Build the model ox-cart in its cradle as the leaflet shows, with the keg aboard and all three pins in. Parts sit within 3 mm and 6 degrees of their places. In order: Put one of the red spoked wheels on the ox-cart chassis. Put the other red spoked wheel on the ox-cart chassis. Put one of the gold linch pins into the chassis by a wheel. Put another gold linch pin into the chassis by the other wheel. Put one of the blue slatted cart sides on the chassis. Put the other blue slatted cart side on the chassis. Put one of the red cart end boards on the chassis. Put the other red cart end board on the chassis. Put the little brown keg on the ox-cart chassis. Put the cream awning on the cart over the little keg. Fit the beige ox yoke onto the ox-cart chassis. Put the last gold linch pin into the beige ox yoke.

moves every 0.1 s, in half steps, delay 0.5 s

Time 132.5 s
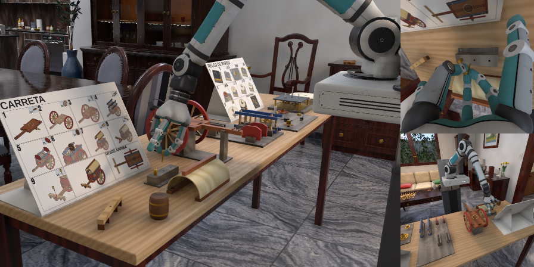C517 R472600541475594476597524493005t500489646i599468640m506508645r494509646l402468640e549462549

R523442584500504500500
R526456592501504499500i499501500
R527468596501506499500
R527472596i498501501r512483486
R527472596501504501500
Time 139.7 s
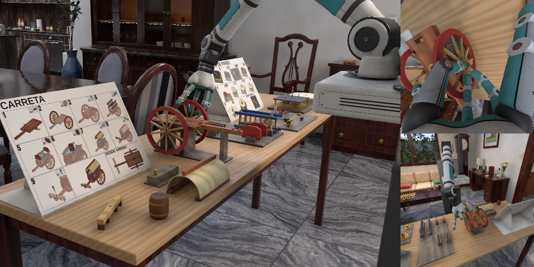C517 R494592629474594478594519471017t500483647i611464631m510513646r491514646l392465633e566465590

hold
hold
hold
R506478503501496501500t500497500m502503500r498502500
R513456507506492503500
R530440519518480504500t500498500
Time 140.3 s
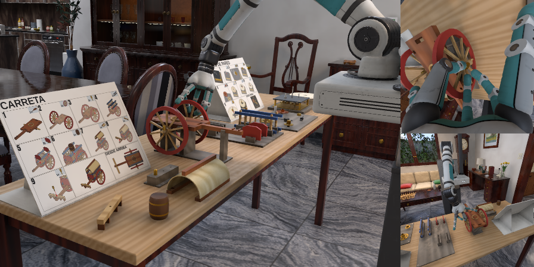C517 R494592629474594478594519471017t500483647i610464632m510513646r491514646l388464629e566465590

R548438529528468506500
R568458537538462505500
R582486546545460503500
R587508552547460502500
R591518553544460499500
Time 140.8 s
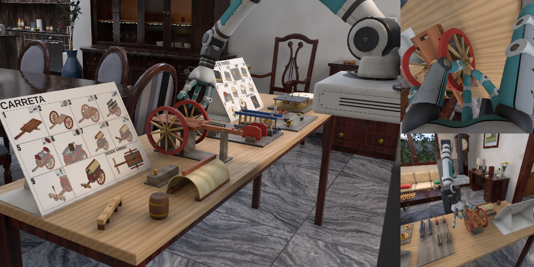C517 R496584631474595482595522480022t500480647i611464631m511515646r489515646l388464629e570460587

R593522552538460496500
R590524552534460495500
R586522550527462493500
R583520547520464492500
R580520547514464492500
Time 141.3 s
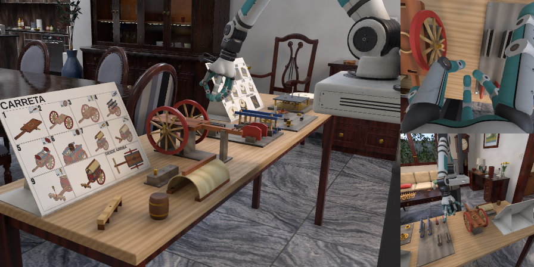C517 R516580643472596508594525522023t500480647i611464631m512516646r489516646l388464629e580450583

R580520547510462493500
R579522546507462493500
R579526546506462494500
R566526539507466496500
R545528526507474496500
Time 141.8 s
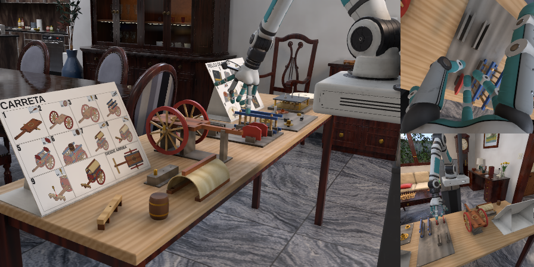C517 R539586658471593522580510559023t500480647i611464631m512516646r489516646l388464629e589448588

R524522513506484497500
hold
hold
hold
R501498499
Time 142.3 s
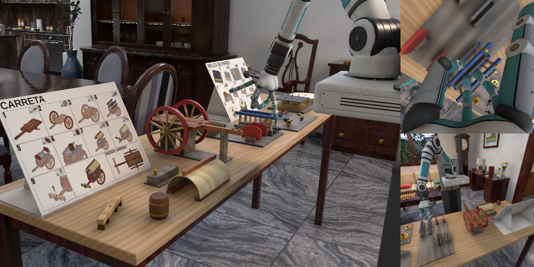C517 R559594670469593518555502583023t500480647i611464631m512516646r489516646l388464629e598454598

R501504499
R499514499
R497520500
R497522500
R497520500
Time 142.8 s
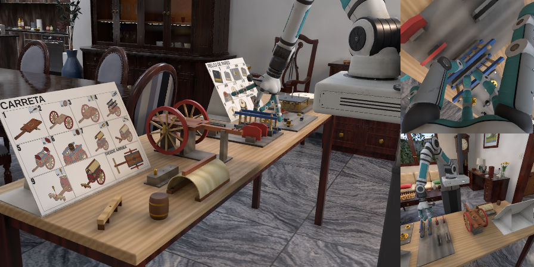C517 R561596671469593518551500586023t500480647i611464631m512516646r489516646l388464629e599456601

R497518500
R499514499
hold
hold
R501498499
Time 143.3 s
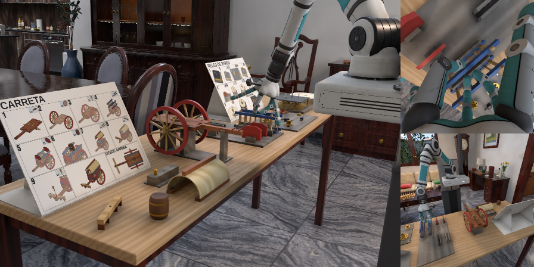C517 R560601671469593518551500586023t500480647i611464631m512516646r489516646l388464629e598459603

hold
Rt500504500i502499498m498498500r501498500
Rt500505500m497497500r503496500
Rt500505500m497497500
Rt500506500m497496500r503496500
Rt500505500m498496500r503496500
Rt500506500m497496500r503496500
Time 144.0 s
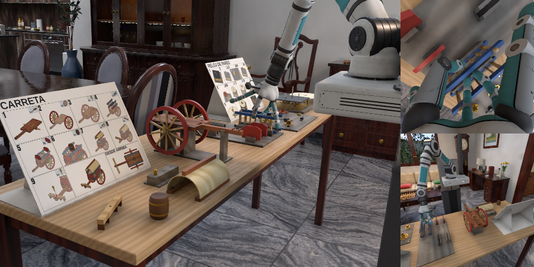C517 R559603671469593518552500586023t500481647i611464631m512516646r489516646l388464629e597461605

Rt500501500m497496500r500500499
Rt500505497m498497498r502496498
Rt500514491i499500501m494490493r507489493l502500502
Rt500522485i496501504m490485488r512484488l504501504
R501488499t500523483i493502506m489483486r512483486l506502505
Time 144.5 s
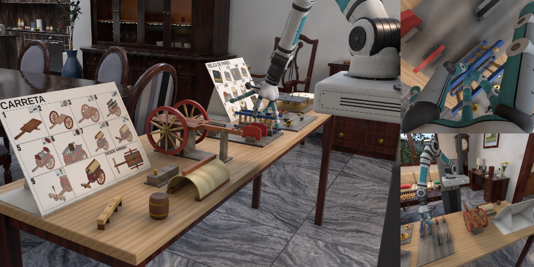C517 R559603671469593518552500586010t500488647i611464631m508511647r492511647l388464629e597461605

R501470499t500523484i493502506m489483487r512483487l506502505
R500450497i493502505r511483487l506502505
R500436497i495502504l506502505
R486430486l506502504
R459432467i496501502l506502504
R435434451i498500501l506502504
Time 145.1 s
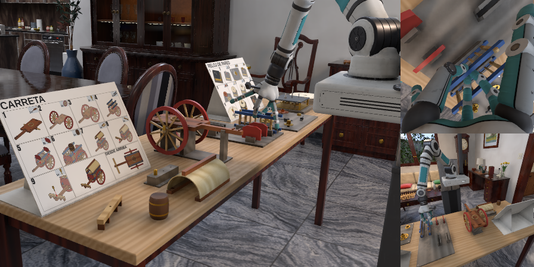C517 R559603671469593518551500586006t500491646i608465634m506510646r494510646l391465632e597460605

R427438443i499500501l507502504
R427440443i496501502l507502504
R427440443i497501502
R427442443l505502502
R427442443i498501501r510482487
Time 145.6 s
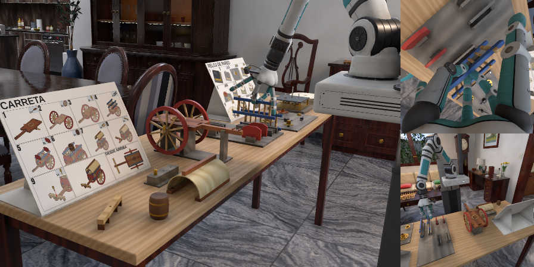C517 R553585667469593519552500586005t500491646i599468641m506510646r494510646l401468640e597448591

R426442444
R426440444
R427442443i498501501
R428442444
R428442444
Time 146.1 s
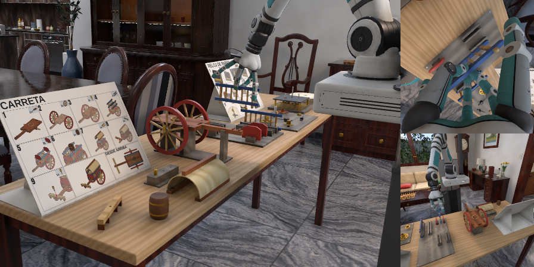C517 R534570653469593519552500586005t500491646i596468642m506510646r494510646l409470644e594441579

R428442444
R426448444i498500501
R423462441
R430492446
R442532456
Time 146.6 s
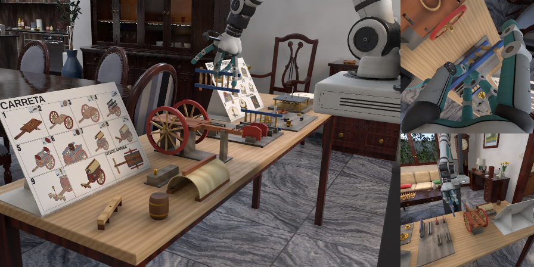C517 R513554637469593519552500586005t500491646i593470644m506510646r494509646l411471645e592437567

R461564471500498500500
R482580484
R497584494
R501584499
R503576500
